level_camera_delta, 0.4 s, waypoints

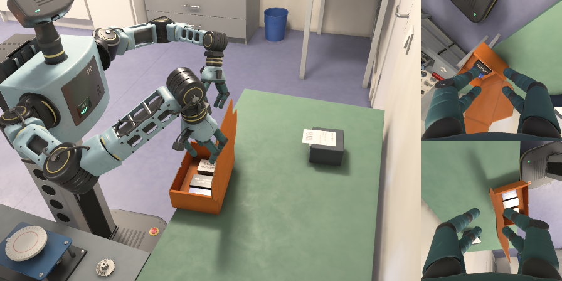R -56 641 702, 11 98 17, -85 1 53, 38, tips 19 -27 131, 19 27 131, -19 27 131, -19 -27 131. L -50 781 1101, -11 85 -51, 86 34 39, 38, tips 19 27 131, 19 -27 131, -19 -27 131, -19 27 131. Base. Camera 1770, -4 65 75, 100 7 0

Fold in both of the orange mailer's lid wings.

R506551515497490505499t500500500i500500500m500500500r500500500 L564479501455544461501t500500500i500500500m500499500r500500500 B500500500
